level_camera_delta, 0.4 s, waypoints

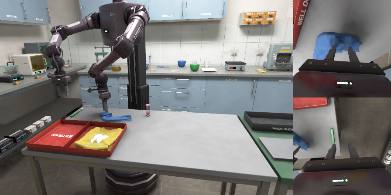R -565 357 1169, 0 100 0, -98 0 18, 40. L -288 465 1145, 7 99 -16, -41 17 90, 40. Base. Camera 509, -1 32 95, 100 2 0

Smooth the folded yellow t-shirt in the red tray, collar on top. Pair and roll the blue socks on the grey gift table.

R500500500 L488508528509500504500 B500500500
